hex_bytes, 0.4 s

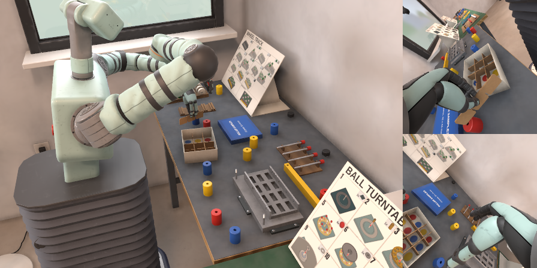R -54 577 1209, 0 100 0, 96 0 29, 81, tips 13 -10 103, 18 89 104, 3 90 105. L -87 771 1405, 2 100 -4, -50 5 87, 0, tips 13 -33 104, 17 -45 105, 3 -44 106. Base. Camera 1648, -3 53 85, 100 6 0

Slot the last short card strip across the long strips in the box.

80080080080080080000080080080080080080080080080088B5B582F829827BBAFF7800800800800800800800800800800800800
